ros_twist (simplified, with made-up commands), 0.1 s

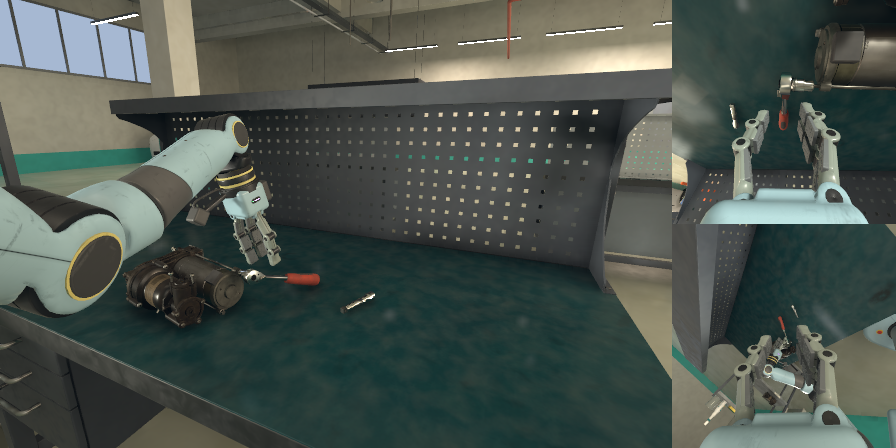R 689 -26 510, 31 40 -86, -67 -55 -49, 34. L 649 426 103, 24 -13 -96, 26 96 -7, 40. Head 26 16. Camera 160 40 338, 87 42 -27, 44 -90 0

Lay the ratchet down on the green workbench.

right_twist: {linear: {x: 0.000, y: 0.001, z: 0.000}, angular: {x: 0.00, y: 0.00, z: 0.00}}
right_gripper: {position: 0.034}
left_twist: {linear: {x: 0.044, y: -0.016, z: -0.089}, angular: {x: 0.09, y: 0.29, z: 0.01}}
left_gripper: {position: 0.028}
head: {pan: 0.00, tilt: 0.00}
